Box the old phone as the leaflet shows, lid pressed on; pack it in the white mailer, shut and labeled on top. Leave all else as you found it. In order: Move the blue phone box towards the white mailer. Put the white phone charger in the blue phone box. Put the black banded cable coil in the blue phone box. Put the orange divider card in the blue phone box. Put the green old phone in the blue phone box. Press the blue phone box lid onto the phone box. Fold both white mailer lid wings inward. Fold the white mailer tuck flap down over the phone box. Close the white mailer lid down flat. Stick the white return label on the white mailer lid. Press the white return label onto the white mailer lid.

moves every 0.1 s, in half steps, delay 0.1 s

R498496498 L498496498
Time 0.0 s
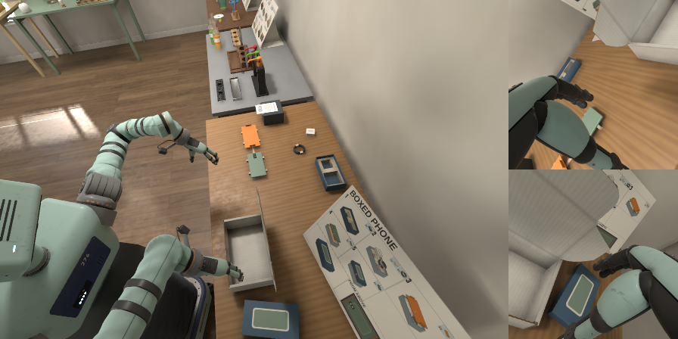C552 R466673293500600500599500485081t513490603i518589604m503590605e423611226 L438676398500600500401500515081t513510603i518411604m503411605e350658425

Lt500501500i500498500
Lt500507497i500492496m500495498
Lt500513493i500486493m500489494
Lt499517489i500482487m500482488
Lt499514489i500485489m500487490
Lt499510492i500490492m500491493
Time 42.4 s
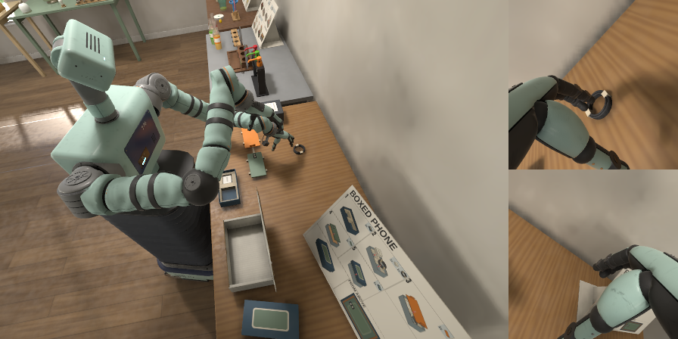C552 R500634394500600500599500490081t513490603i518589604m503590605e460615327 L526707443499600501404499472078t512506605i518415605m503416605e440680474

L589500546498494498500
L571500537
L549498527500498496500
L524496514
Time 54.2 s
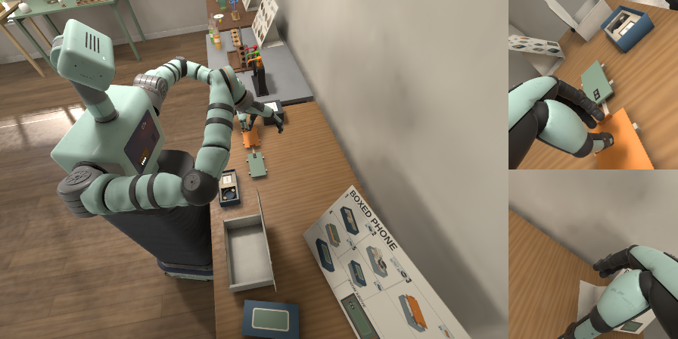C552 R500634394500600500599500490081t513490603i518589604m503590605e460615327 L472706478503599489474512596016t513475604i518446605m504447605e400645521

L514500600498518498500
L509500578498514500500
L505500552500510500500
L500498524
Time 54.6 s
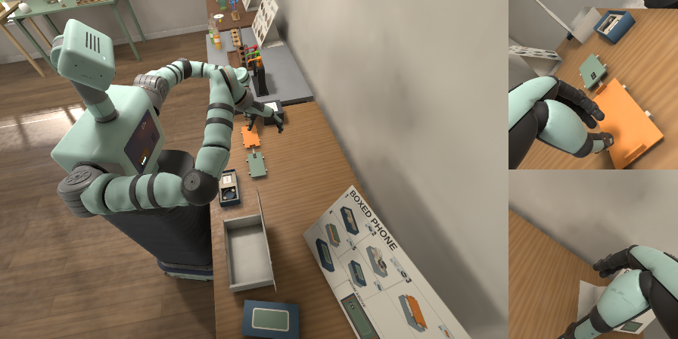C552 R500634394500600500599500490081t513490603i518589604m503590605e460615327 L475707496503599486484515598016t513475604i518446605m504447605e404647520

L498498506
hold
hold
L498496496500502500500
hold
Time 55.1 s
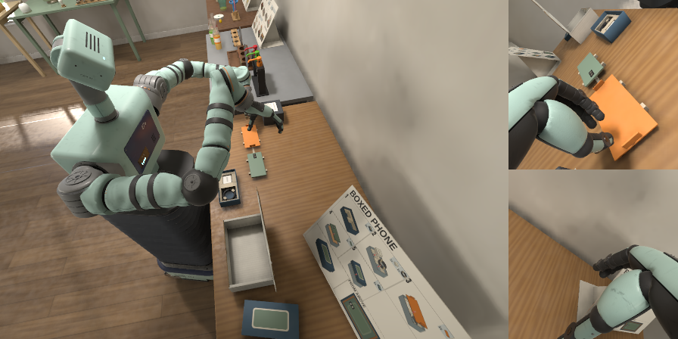C552 R500634394500600500599500490081t513490603i518589604m503590605e459615327 L475707497502599486485514598016t513475604i518446605m504447605e404647520

L496508498
L494530498500498500500
L492544496
L494546498
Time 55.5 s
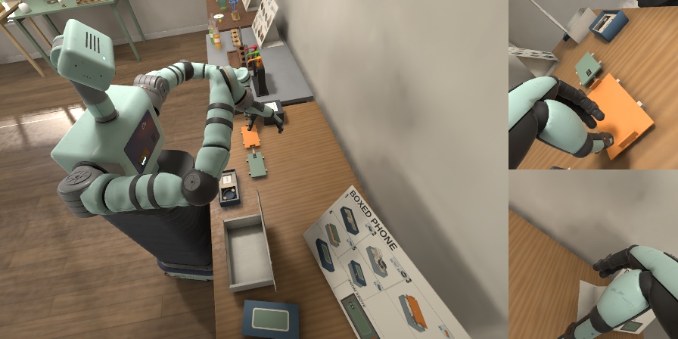C552 R500634394500600500599500490081t513490603i518589604m503590605e459615327 L475711497502599486484514598016t513475604i518446605m504447605e404651519

L496542498
L498536498502500500500
L498524498
hold
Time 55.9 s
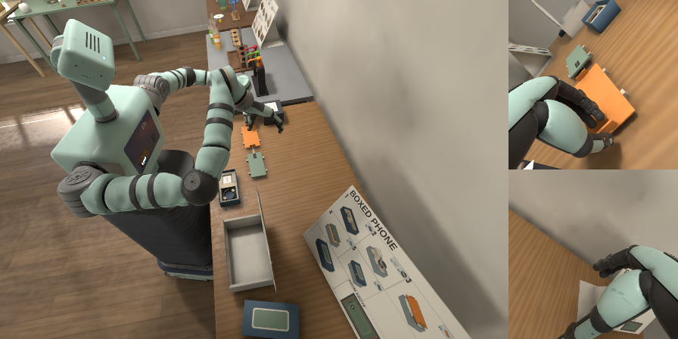C552 R500634394500600500599500490081t513490603i518589604m503590605e459615327 L475721497502599486484514598016t513475604i518446605m504447605e406656516

L496498498
hold
hold
hold
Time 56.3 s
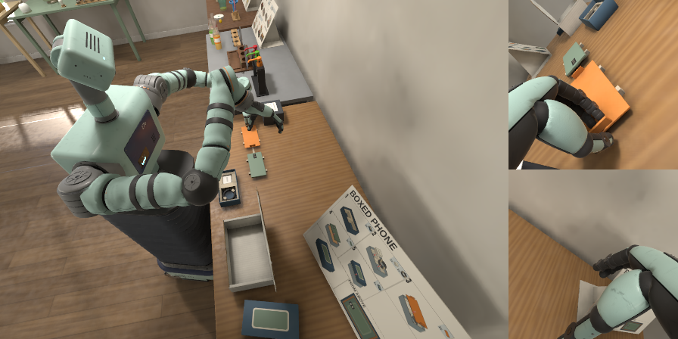C552 R500634394500600500599500490081t513490603i518589604m503590605e459615327 L474722497502599487484514598016t513475604i518446605m504447605e405656516

Lt500497500i500502500m500502500
Lt500495500i500504500m500505500
Li500505500
Lt500495500i500505500m500505500
Lt500496500i500505500m500505500
Lt500496500i500505500m500505500
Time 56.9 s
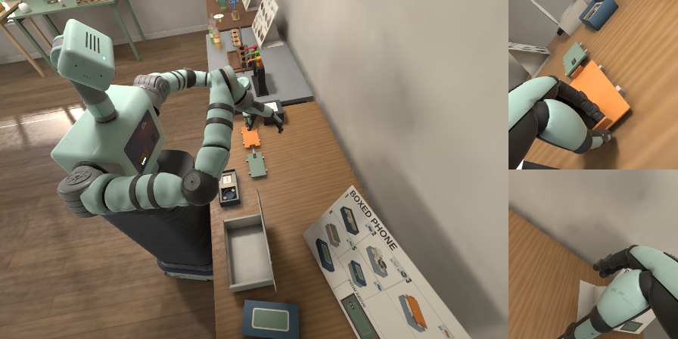C552 R500634394500600500599500490081t513490603i518589604m503590605e459615327 L474722497502599487484514598005t513470605i518452605m504452605e405656516

Lt500495500i500505500m500505500
Lt500497500i500505500m500504500
Lt500496498i500502499m500501499
Lt500493497i499504498m500501498
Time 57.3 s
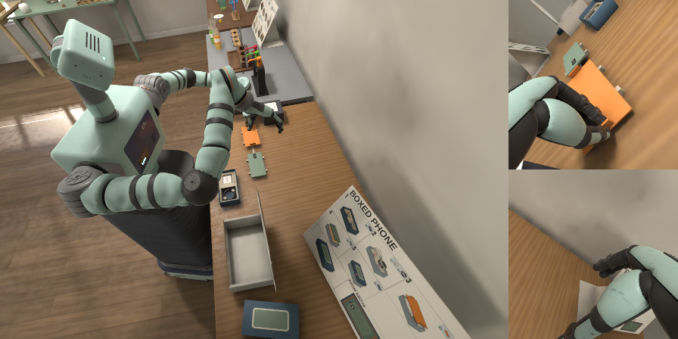C552 R500634394500600500599500490081t513490603i518589604m503590605e459615327 L474722497502599487484514598000t513468605i518455606m503456606e406656516

L498492498i499503497
L498470498t501489497i499504498m500504499
L498444496
L494426482t501491498
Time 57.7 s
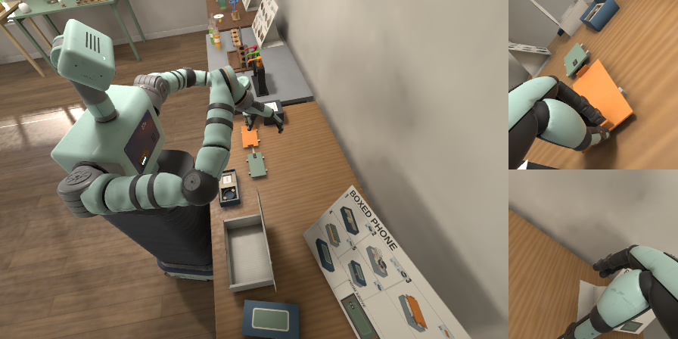C552 R500634394500600500599500490081t513490603i518589604m503590605e459615327 L474718497502599487484514598000t513467604i517455606m503455606e404653518

L489422464498500502500i500507498e488446520
L481446436
L474478412496500504500
L472492403496500504500
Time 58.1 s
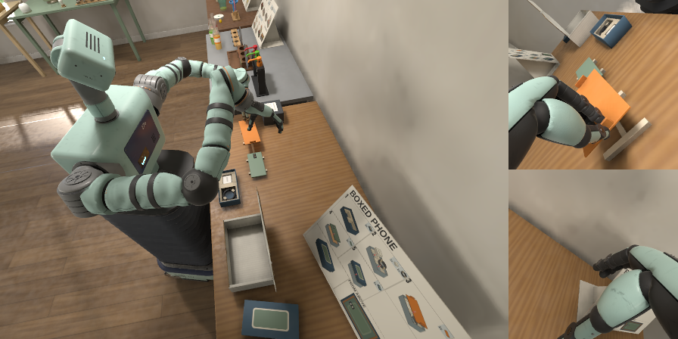C552 R500634393500600500599500490081t513490603i518589604m503590605e460615327 L472705487501599486484514598000t513467605i518455606m503456606e401644521

L474494402496500504500
L472496403496500504500
L472496401496500504500
L472494399496500504500
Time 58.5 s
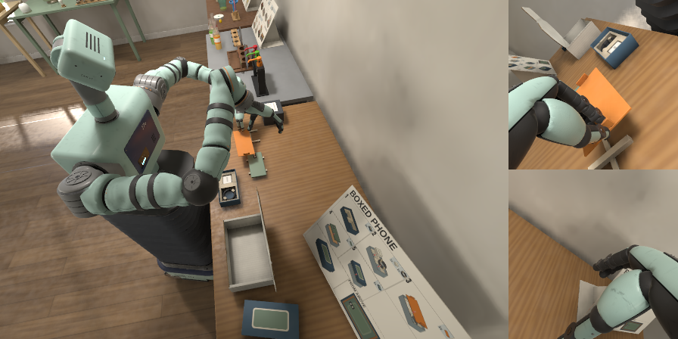C552 R500634394500600499599500490081t513490603i518589604m503590605e460615327 L466705466497599485483515598000t513467605i518455606m503456606e401646521

L472494399494498504500
L472496401494500504500
L474496400496500504500
L474494400496500504500
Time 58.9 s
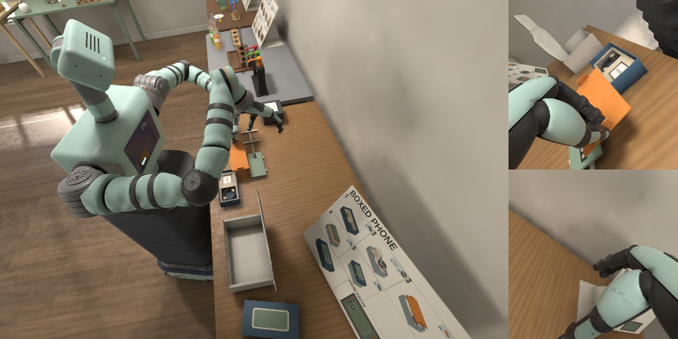C552 R500634394500600499599500490081t513490603i518589604m503590605e460615327 L460704445494598482483517597000t513467605i518455606m503456606e406651518

L474494400496500504500
L474494402496500504500
L474494408496500504500
L479496426
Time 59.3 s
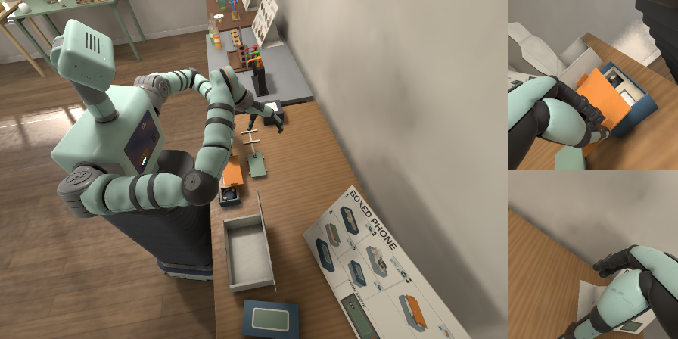C552 R500634394500600499599500490081t513490603i518589604m503590605e460615327 L454704424491598480482518597000t513467605i518455606m503456606e414660512

L485496448
L492496474498500500500
L496496492
hold
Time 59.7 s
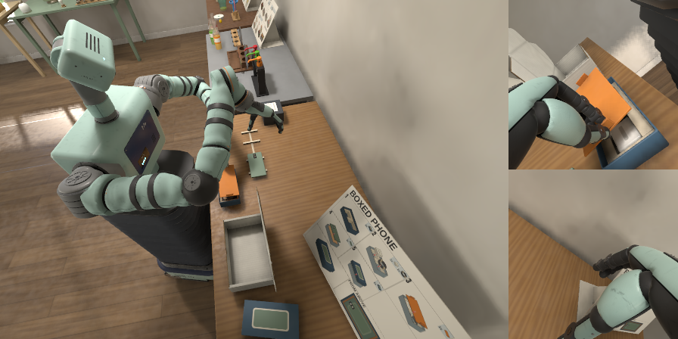C552 R500634393500600500599500490081t513490603i518589604m503590605e460615327 L451703415490597479482519596000t513467605i518455606m503456606e417664509

hold
L496506500502502500500
L494514500506504498500
L492516500508506496500
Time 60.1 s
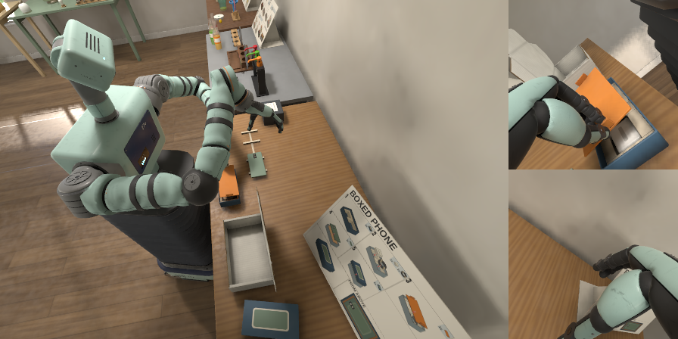C552 R500634394500600500599500490081t513490603i518589604m503590605e460615327 L451705415490597480483518597000t513467605i518455606m503456606e417664509

L492516502506506496500
L494516502504504498500
L496514500
L498514498e492514492
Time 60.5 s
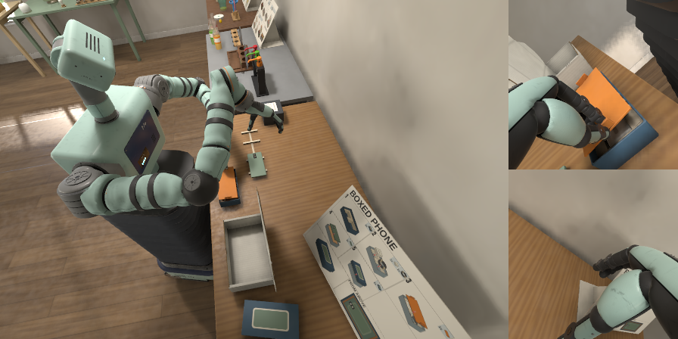C552 R500634394500600500599500490081t513490603i518589604m503590605e460615327 L450709416491598484487515598000t513467605i518455606m503456606e416666508

L500512498
L504508496
L506506492
L504504494
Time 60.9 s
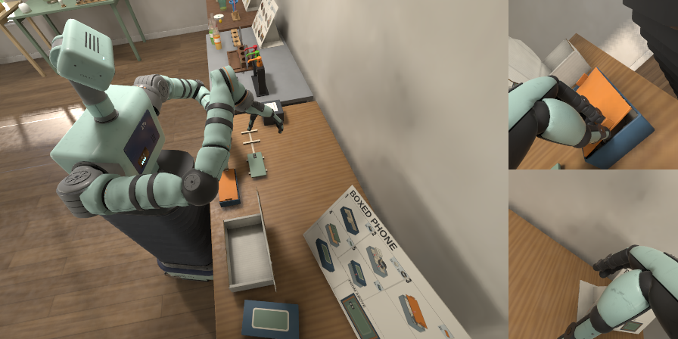C552 R500634394500600500599500490081t513490603i518589604m503590605e459615327 L451712415491598484486515598000t513467605i518455606m503456606e416668506

L500506498
L498508500496500498500
L496508500494498498500
L496504500496498498500
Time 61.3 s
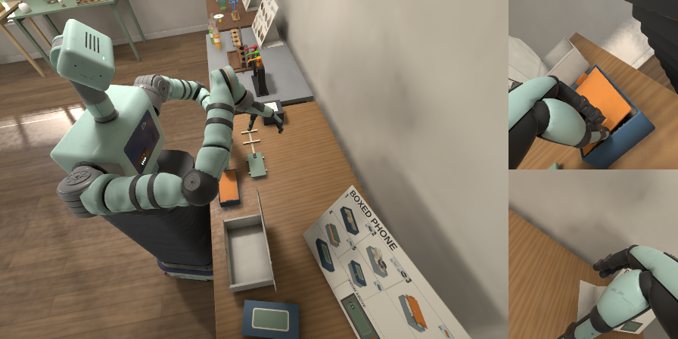C552 R500634394500600500599500490081t513490603i518589604m503590605e459615327 L451714415492598482486517598000t513467605i518456606m503456606e414669506

hold
L498500498
hold
L498498498
hold
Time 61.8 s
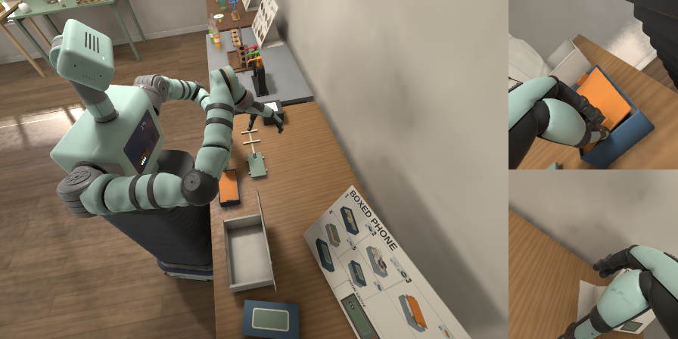C552 R500634394500600500599500490081t513490603i518589604m503590605e459615327 L451714415492598481486518597000t513467605i518455606m503456606e414669506

hold
Lm501505497
hold
hold
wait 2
